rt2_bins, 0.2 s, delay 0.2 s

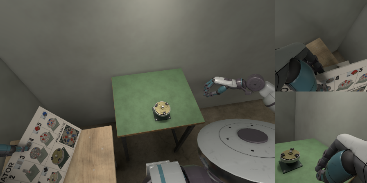R 564 -222 185, -8 50 -86, 75 60 28, 0, tips 20 51 152, 30 65 155, 5 64 154. L 333 774 276, 27 -55 -79, -24 -83 50, 20, tips 22 -37 153, 30 -78 154, 6 -76 155. Base. Camera 45 285 1029, 58 -8 -81, -13 -99 0

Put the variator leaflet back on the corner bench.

0 128 128 128 128 128 128 255 128 128 128 128 128 128 128 128 128 128 128 128 128 128 128 240 128 125 128 128 131 128 128 130 128 128 128 128
